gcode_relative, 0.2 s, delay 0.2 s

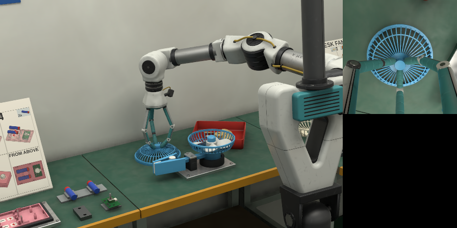R 655 167 844, 0 0 -100, -100 9 0, 20, tips 0 -16 199, 14 9 199, -14 8 199. Camera -1064 832 1624, 87 -36 -34, -40 -91 -4

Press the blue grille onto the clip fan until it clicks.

G91 G1 X-0.5 Y-0.6 Z22.0 A0.0 B0.0 C0.0 S3.7
